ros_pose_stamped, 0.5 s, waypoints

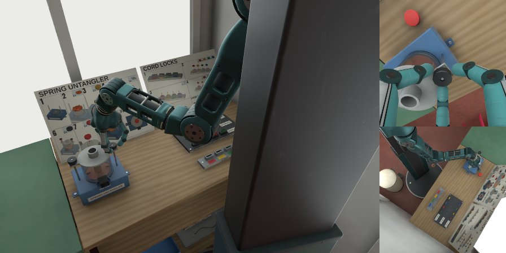R 351 355 162, 0 0 -100, -73 -68 0, 33, tips 0 -25 152, 22 12 152, -22 13 152. Base. Camera -381 247 759, 78 -18 -60, -23 -97 0
pose: {position: {x: 0.3510, y: 0.3551, z: 0.1622}, orientation: {x: 0.917, y: -0.399, z: -0.001, w: 0.002}}
gripper: {position: 0.0335}
thumb: {thumb_x: 0.0000, thumb_y: -0.0251, thumb_z: 0.1519}
index: {index_x: 0.0215, index_y: 0.0124, index_z: 0.1522}
middle: {middle_x: -0.0218, middle_y: 0.0126, middle_z: 0.1523}
base: {forward: 0.0000, left: 0.0000, turn_left: 0.000}

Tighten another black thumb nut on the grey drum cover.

pose: {position: {x: 0.3504, y: 0.3546, z: 0.1611}, orientation: {x: 0.889, y: -0.457, z: -0.001, w: 0.002}}
gripper: {position: 0.0118}
thumb: {thumb_x: 0.0000, thumb_y: -0.0181, thumb_z: 0.1502}
index: {index_x: 0.0118, index_y: 0.0069, index_z: 0.1495}
middle: {middle_x: -0.0125, middle_y: 0.0072, middle_z: 0.1497}
base: {forward: 0.0002, left: 0.0000, turn_left: 0.000}
